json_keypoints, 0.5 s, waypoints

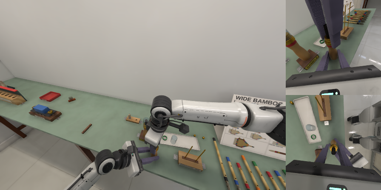R 380 10 105, 1 0 -100, -95 32 -1, 41. L 379 9 24, 48 -68 -55, -82 -57 0, 34. Base. Camera 155 19 574, 78 18 -60, 22 -97 0
{"right": {"points": [379.0, 10.7, 225.0, 408.6, 0.6, 105.2, 350.7, 19.9, 104.9]}, "left": {"points": [322.0, 91.1, 90.6, 357.2, -6.2, 24.1, 401.7, 24.8, 24.4]}, "base": [0.0, 0.0, 0.000]}

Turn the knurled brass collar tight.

{"right": {"points": [379.3, 10.3, 224.4, 397.9, 3.9, 104.6, 361.9, 15.9, 104.3]}, "left": {"points": [322.0, 90.6, 89.5, 361.1, -3.5, 22.3, 397.3, 21.8, 22.5]}, "base": [0.4, 0.1, 0.000]}
